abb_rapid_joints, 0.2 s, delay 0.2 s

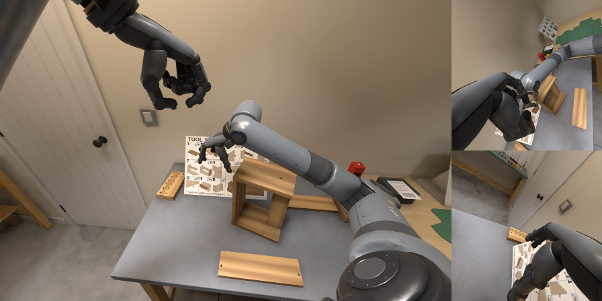R joints 29 63 -14 121 69 -78 15, 565 -237 310, 0 0 -100, 86 50 0, 96, tips 16 -11 122, 29 104 124, 6 100 125, -13 40 67. L joints 92 25 -26 99 93 -99 15, 424 -115 582, 0 0 -100, -17 98 0, 5, tips 17 -32 107, 25 -61 109, 6 -44 74, -13 -40 66. Torso joints 794. Base. Head -29 34. Camera 128 -43 688, 73 -40 -56, -48 -88 0
T_ROB_R: MoveAbsJ [28.9,63.4,-13.7,120.8,68.6,-78.4,15.0], vmax, fine, tool0;
T_ROB_R: g_MoveTo 96.0;
T_ROB_R: Set_thumb [16.5,-11.3,122.4];
T_ROB_R: Set_index [28.8,103.8,124.3];
T_ROB_R: Set_middle [5.6,99.9,124.9];
T_ROB_R: Set_ring [-13.1,40.1,67.1];
T_ROB_L: MoveAbsJ [92.0,24.9,-26.4,99.4,93.1,-99.5,15.0], vmax, fine, tool0;
T_ROB_L: g_MoveTo 4.5;
T_ROB_L: Set_thumb [17.4,-31.6,107.1];
T_ROB_L: Set_index [25.2,-61.0,109.4];
T_ROB_L: Set_middle [5.6,-44.2,74.5];
T_ROB_L: Set_ring [-13.1,-40.0,66.3];
Set_torso [793.8];
Set_base [0.0,0.0,0.0];
Set_head [-28.7,33.9];

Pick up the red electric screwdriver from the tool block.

T_ROB_R: MoveAbsJ [25.9,65.4,-10.1,121.9,69.7,-78.5,15.4], vmax, fine, tool0;
T_ROB_R: g_MoveTo 83.2;
T_ROB_R: Set_thumb [16.4,-2.2,124.0];
T_ROB_R: Set_index [28.0,94.3,124.7];
T_ROB_R: Set_middle [5.6,94.0,124.5];
T_ROB_R: Set_ring [-13.0,40.2,66.7];
T_ROB_L: MoveAbsJ [92.1,24.8,-26.4,99.5,93.0,-99.4,15.1], vmax, fine, tool0;
T_ROB_L: g_MoveTo 4.6;
T_ROB_L: Set_thumb [17.4,-31.5,107.1];
T_ROB_L: Set_index [25.7,-60.9,109.4];
T_ROB_L: Set_middle [5.6,-44.3,74.6];
T_ROB_L: Set_ring [-13.3,-40.0,66.4];
